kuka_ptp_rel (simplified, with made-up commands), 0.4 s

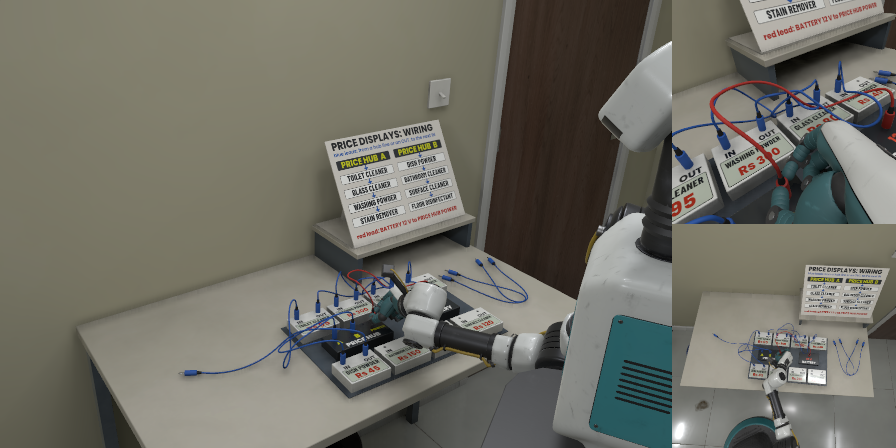R joints 8 23 74 -19 -43 110, 535 -483 49, 66 10 -74, 16 -99 1, 1, tips 19 35 107, 19 57 107, 6 45 62, -10 43 56, -22 41 51. Torso joints 430. Base. Camera 45 726 899, 40 -81 -42, -90 -45 2

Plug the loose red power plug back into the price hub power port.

PTP_REL {A1 0.36, A2 -0.77, A3 -3.11, A4 -1.88, A5 2.56, A6 1.52}
GRIP(0.0)
